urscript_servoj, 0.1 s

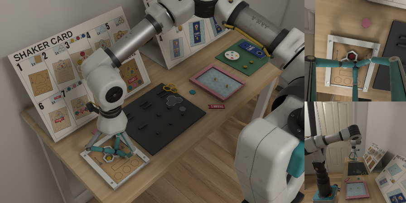R joints 114 -3 -115 89 -69 66 9, 426 179 -5, 0 0 -100, -28 -96 0, 7, tips 0 -10 166, 9 5 167, -9 5 167. Torso joints 269. Camera -87 468 808, 54 -46 -71, -65 -76 0
servoj([1.9964, -0.0572, -2.0104, 1.5474, -1.2129, 1.1458, 0.1656])
rq_move(244)
set_thumb([0.000, -0.010, 0.166])
set_index([0.009, 0.005, 0.167])
set_middle([-0.009, 0.005, 0.167])
set_torso([0.269])

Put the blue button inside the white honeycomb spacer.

servoj([1.9960, -0.0574, -2.0114, 1.5481, -1.2143, 1.1440, 0.1662])
rq_move(255)
set_thumb([0.000, -0.009, 0.165])
set_index([0.007, 0.004, 0.166])
set_middle([-0.007, 0.004, 0.166])
